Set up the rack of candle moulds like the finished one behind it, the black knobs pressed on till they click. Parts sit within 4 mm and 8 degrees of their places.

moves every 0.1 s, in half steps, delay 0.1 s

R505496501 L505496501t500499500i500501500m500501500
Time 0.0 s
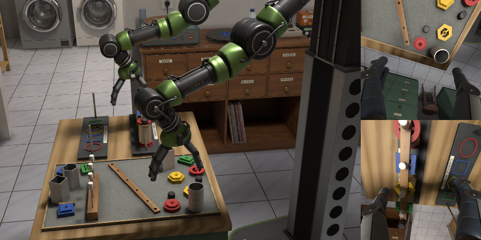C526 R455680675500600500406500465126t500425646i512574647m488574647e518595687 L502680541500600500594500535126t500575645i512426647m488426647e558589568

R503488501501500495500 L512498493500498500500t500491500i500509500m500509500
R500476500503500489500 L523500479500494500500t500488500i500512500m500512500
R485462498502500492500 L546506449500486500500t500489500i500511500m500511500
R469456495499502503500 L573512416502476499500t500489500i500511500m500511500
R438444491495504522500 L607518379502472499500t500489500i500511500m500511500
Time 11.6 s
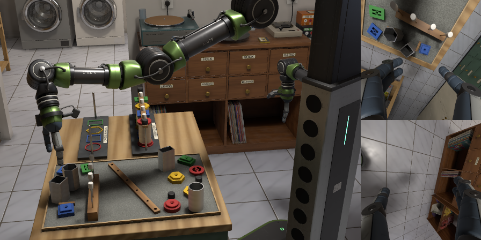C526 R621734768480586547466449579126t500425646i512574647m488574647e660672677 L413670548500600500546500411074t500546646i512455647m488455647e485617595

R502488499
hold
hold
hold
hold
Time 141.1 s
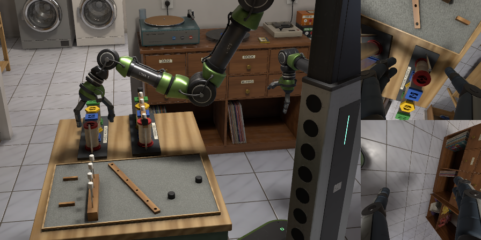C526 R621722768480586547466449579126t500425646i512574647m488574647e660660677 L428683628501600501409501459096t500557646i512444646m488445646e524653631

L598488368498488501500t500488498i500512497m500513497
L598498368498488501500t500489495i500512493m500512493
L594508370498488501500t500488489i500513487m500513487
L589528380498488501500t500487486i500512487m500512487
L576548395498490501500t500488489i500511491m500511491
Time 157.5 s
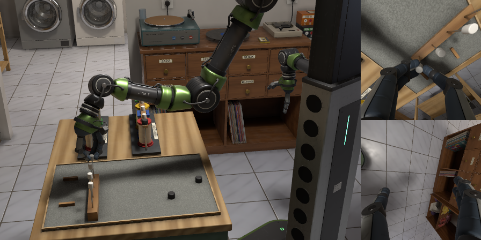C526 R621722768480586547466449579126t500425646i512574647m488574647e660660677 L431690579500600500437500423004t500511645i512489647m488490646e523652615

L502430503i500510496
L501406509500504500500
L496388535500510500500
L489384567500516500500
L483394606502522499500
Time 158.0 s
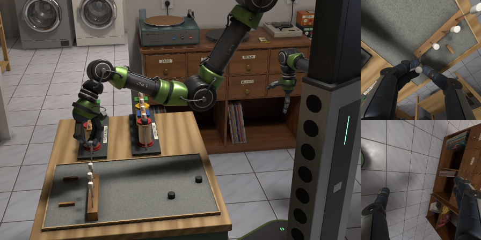C526 R621722768480586547466449579126t500425646i512574647m488574647e660660677 L431675580500600500435500424003t500510644i512489646m488491646e520650615

L478408633502526499500
L474430654502530499500
L473444664500532500500
L471456668501534497500
L472462669502534499500
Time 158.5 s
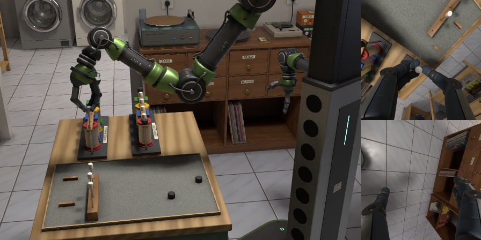C526 R621722768480586547466449579126t500425646i512574647m488574647e660660677 L426657608500600500422500438003t500510644i512489646m488491646e513646624

L472466669502534499500
L472468669502534499500
L472466669502534499500
L471466668502532499500
L472468662502532499500
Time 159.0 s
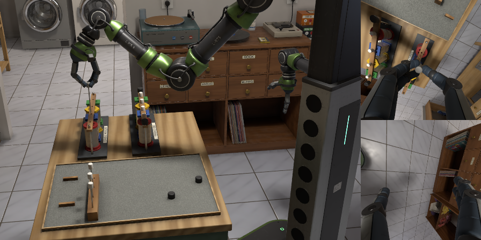C526 R621722768480586547466449579126t500425646i512574647m488574647e660660677 L419650645502600500409502460003t500510644i512489646m488491646e506640639

L474470654502530499500
L479478639503528501500
L482488621501524502500
L486506593501518502500
L489520567501514502500
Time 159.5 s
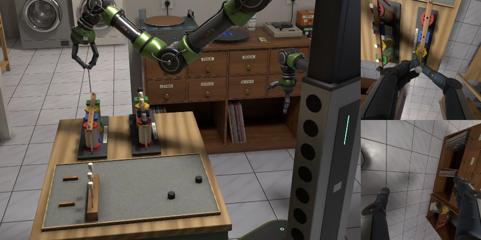C526 R621722768480586547466449579126t500425646i512574647m488574647e660660677 L414645675503600500402503479003t500510644i512489646m488491646e500631653

L496526540
L498522520503506501500
hold
L501504502
hold
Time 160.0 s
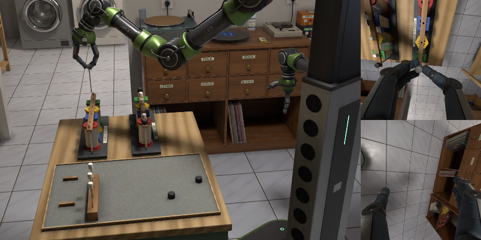C526 R621722768480586547466449579126t500425646i512574647m488574647e660660677 L412649687502600500401502488003t500510644i512489646m488491646e500629657

hold
hold
L502506511
L499516522
L497524534
L495526538i500511495m500508497
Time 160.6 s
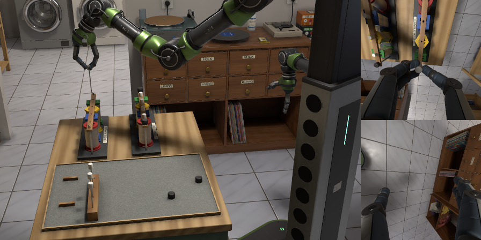C526 R621722768480586547466449579126t500425646i512574647m488574647e660660677 L412651689503600500401503488003t500510644i512489646m488491646e500629658

L496528533
L498528524
L501524513
L503518505
L503514501
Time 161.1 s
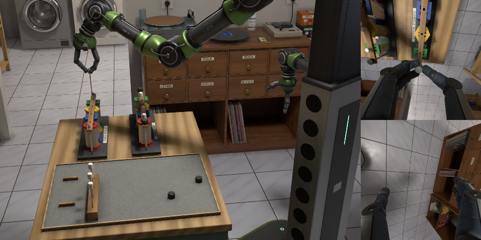C526 R621722768480586547466449579126t500425646i512574647m488574647e660660677 L411657695502600500401502488003t500510645i512490646m488491646e500628660

L503514498
L502512499
L502512499
L502508499
L503506498
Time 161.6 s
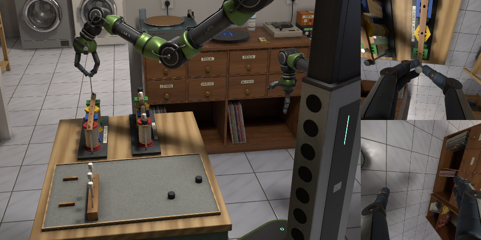C526 R621722768480586547466449579126t500425646i512574647m488574647e660660677 L411661695502600500401502488003t500510645i512490646m488491646e501629660

hold
hold
hold
L503514501498500501500
L502530503
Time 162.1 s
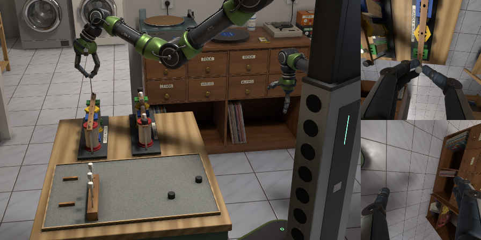C526 R621722768480586547466449579126t500425646i512574647m488574647e660660677 L411662695502600500401502488003t500510645i512490646m488491646e501629660

L505554504497500502500
L505566504
L507574503498500504500
L505574501
L504564500
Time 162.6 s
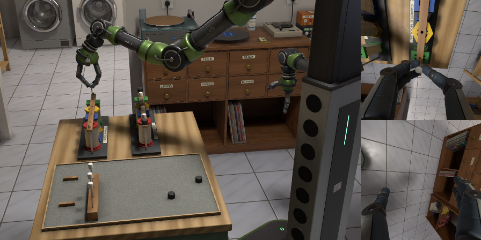C526 R621722768480586547466449579126t500425646i512574647m488574647e660660677 L411674696501600498401501488003t500510645i512490646m488491646e503631660

L503554501
L503540501
L503530501
L502518499
hold
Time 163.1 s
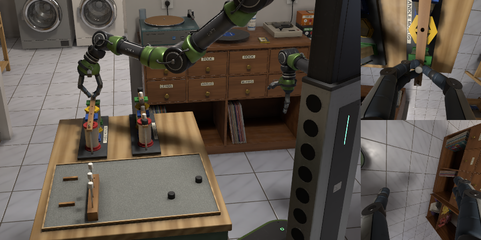C526 R621722768480586547466449579126t500425646i512574647m488574647e660660677 L411685696501600498401500488003t500510645i512490646m488491646e505633659

L502502499
hold
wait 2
Lt500493497i500509496m500506498
L503498498t500497499i500503499m500502499
Lt500501500i500499500m500499500
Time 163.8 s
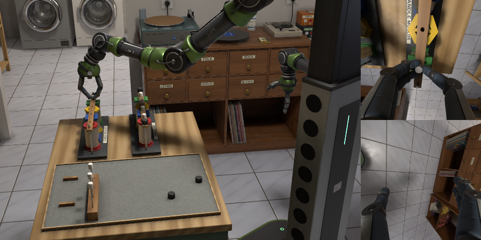C526 R621722768480586547466449579126t500425646i512574647m488574647e660660677 L411686696500600498401500488003t500510645i512489646m488491646e505633659

L503496498t500502500i500498500m500498500
L502482499t500503500i500497500m500497500
L502466496498498501500t500504500i500496500m500496500
L506452482498494501500t500513500i500487500m500486500
L510452459500490500500t500516500i500484500m500483500
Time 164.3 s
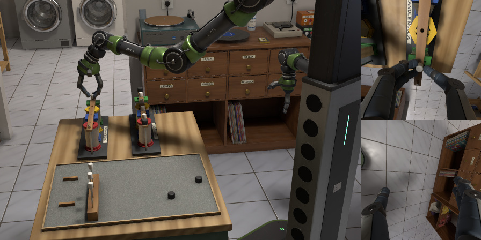C526 R621722768480586547466449579126t500425646i512574647m488574647e660660677 L411683696500600498401500487011t500514645i512485646m488487646e505633659

L517464420500482500500i500488500m500487500
L523478380500474500500
L529492351500468500500
L531496339500464500500
L533500335500464500500
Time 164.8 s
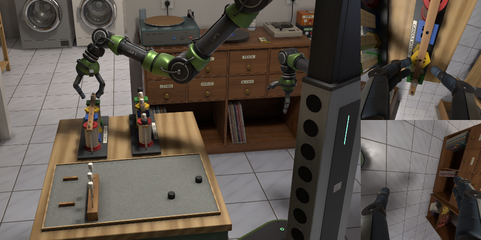C526 R621722768480586547466449579126t500425646i512574647m488574647e660660677 L414677675500600498404499471040t500529645i512472647m488472646e509640651

L533500335500462500500
L533500335500462500500
L532498333500462500500
L532498333500464500500
L532500333500464500500
